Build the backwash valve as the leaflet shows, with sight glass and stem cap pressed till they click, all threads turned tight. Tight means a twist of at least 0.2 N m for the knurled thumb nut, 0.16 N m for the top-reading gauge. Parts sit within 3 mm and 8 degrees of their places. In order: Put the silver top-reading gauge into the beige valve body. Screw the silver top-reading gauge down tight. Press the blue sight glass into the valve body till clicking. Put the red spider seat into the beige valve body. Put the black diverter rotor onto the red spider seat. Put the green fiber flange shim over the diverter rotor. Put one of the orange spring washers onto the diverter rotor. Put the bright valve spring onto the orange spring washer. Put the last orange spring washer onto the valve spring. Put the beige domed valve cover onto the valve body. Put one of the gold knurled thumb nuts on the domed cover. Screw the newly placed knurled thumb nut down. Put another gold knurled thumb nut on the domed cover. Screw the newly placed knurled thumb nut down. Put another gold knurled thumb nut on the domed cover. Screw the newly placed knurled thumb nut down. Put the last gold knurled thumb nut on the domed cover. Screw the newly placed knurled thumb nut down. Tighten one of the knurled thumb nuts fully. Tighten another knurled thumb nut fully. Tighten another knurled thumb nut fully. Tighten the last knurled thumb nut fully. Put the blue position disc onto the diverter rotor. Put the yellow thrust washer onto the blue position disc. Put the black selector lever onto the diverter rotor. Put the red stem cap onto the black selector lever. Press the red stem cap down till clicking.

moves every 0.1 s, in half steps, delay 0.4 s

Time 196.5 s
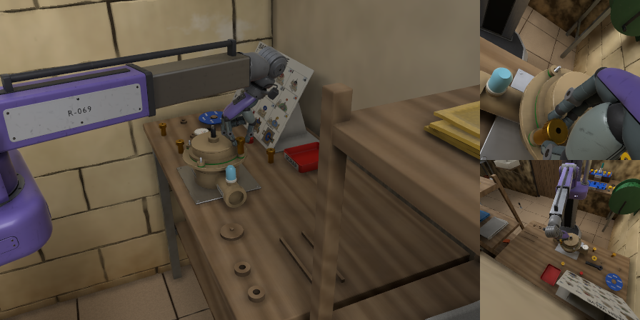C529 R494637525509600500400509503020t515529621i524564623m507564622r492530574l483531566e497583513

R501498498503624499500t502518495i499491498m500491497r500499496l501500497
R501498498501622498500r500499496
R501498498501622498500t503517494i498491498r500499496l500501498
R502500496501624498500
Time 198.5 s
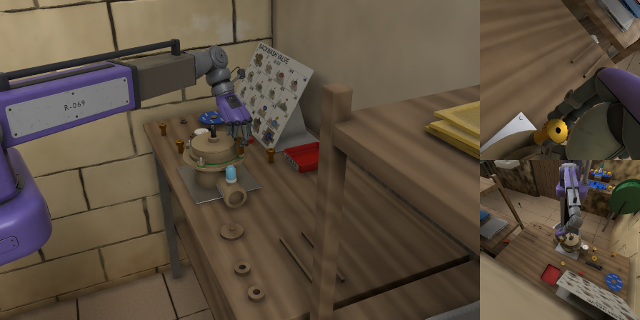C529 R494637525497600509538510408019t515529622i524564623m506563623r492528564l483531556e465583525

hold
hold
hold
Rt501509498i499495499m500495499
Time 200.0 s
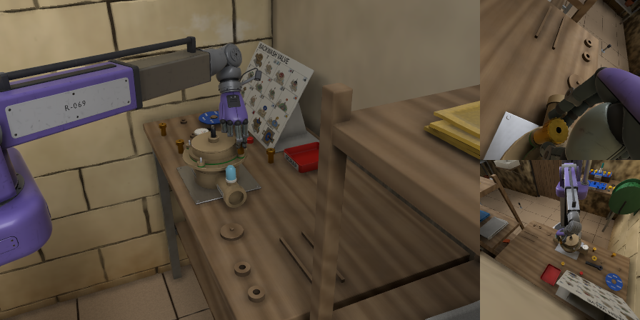C529 R494638525496600508536509407029t515525622i524569623m506568623r492528566l483531557e464583524

R500496500503376499500r500501503l500500505
R500496500503378499500r500501503
R501496498503378499500r500501503
R501498498503378499500l500501502
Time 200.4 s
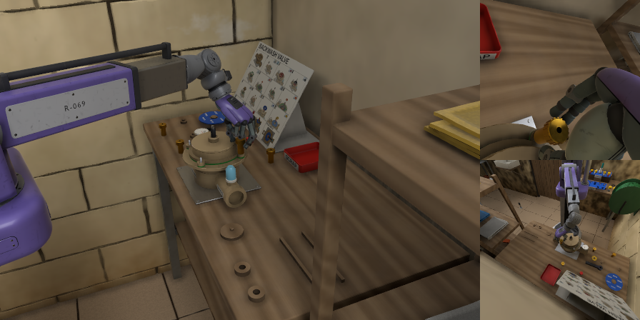C529 R494638525491600502594510467034t515523622i524572623m506572623r492530573l483531564e454583508

R501496498504378500500
R500496500504378502500
R500496500504378502500l500501501
R500496500504378502500
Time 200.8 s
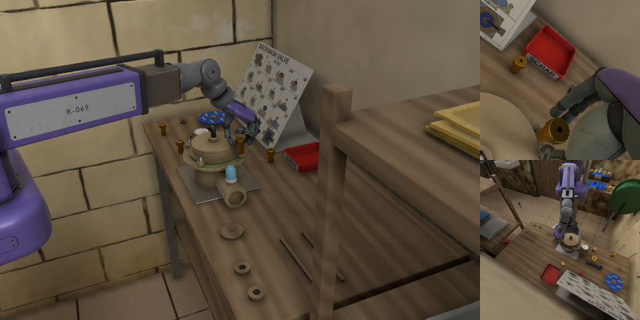C529 R494638525492599494586510550033t515524622i524572623m506572623r492531577l482531569e459583492

R500496500504378502500
R498496499502378501500
R495498497501376503500
R495498496499376502500i501499500
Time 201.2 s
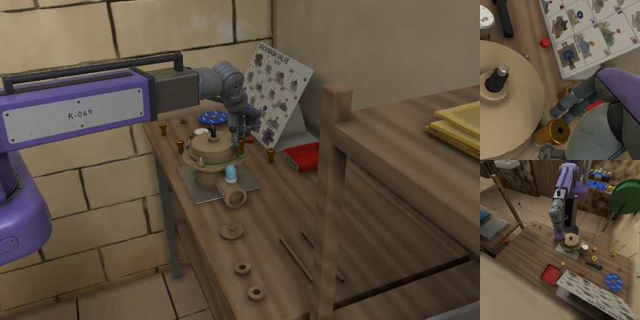C529 R494638525499599490519510598033t515524622i524572623m506572623r492531578l482532570e475583488

R497498497498376504500
R497498497499376502500
R499498497499378502500
R500498496497386501500
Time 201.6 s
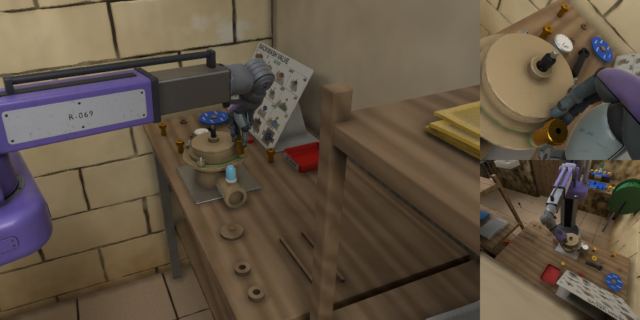C529 R494637525507600493439509578033t515524622i524572623m506572623r492531578l482532570e491583497

R499498497497426501500
R499498497497470501500m500502500
hold
hold
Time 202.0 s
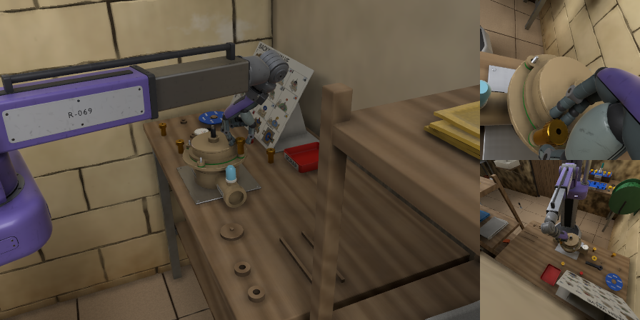C529 R494637525510600501401510505032t515524622i524571623m506571623r492531578l482532570e497583513

hold
Rt500503500i500496500m500497500
Rt500504500i500494500m500496500
Rt500504500i500494500m500496500
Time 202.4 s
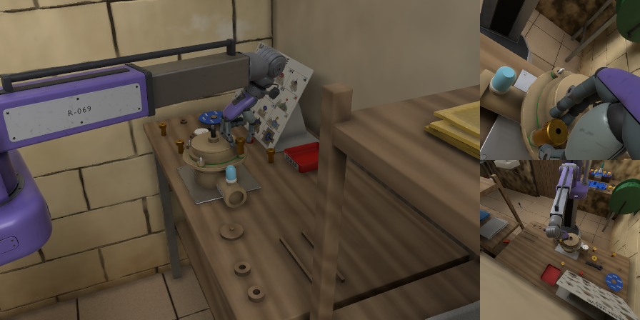C529 R494637525509600502402509482033t515524622i524571623m506572623r492531578l482532570e496583517

Rt500504500i500494499m500496500
Rt500504500i500494499m500496500
Rt500499500i500499500m500496500
Ri500501500m500496500
Rm500496500
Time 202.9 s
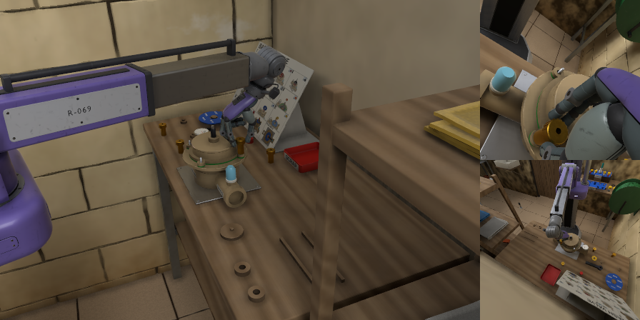C529 R494637525509600502402509482025t515527622i524566623m506568623r492531578l482532570e496583517

Rt500504499i499498499m500499499
Rt501511497i499494499m500496498r500499497l501500498
Rt501512497i499494499r500499496l501499496
Rt501512497i499493499m500495498r500499496l502499496
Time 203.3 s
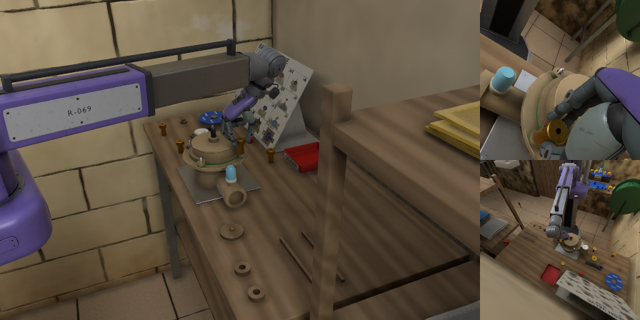C529 R494637525509600502402509482023t515526622i524565623m506564623r492531578l482532570e496583517

R498498499500524500500t501512497m500494498r500499496l502499496
R498498499500570500500r500499496l501499496
R500498500500606500500r500499496l501499496
R500498500502622501500t501513496i499493498r500499496l501499496
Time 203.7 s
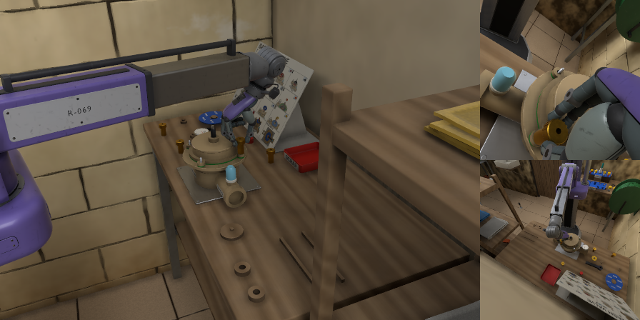C529 R494637525509600502402509482020t515529622i524564623m506564622r492530576l482532567e496583517

R501498498503624499500t502515495i499492498m499493497r500499496l501500496
R501498498501624498500t502517494i498491498m499492497r500499496
R501498498501624498500t502518494r500499496l500500498
R501498498501622498500r500499496l500500498
